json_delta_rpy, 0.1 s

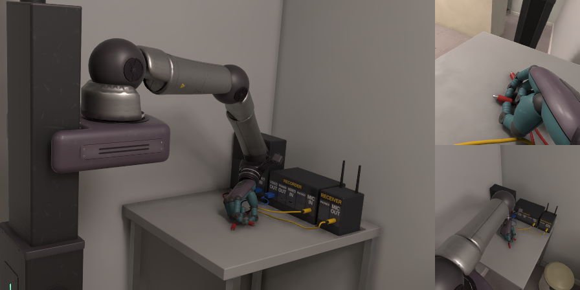R 513 64 -2, -4 -47 -88, -99 -10 10, 0, tips 17 35 106, 20 56 108, 6 43 70, -10 40 62, -21 40 56. Base. Camera -484 -1042 556, 60 77 -22, 79 -60 7

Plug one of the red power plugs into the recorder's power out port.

{"arm": {"grip": 0.01, "middle": {"middle_x": 0.0, "middle_y": 0.0, "middle_z": -1.9}}}
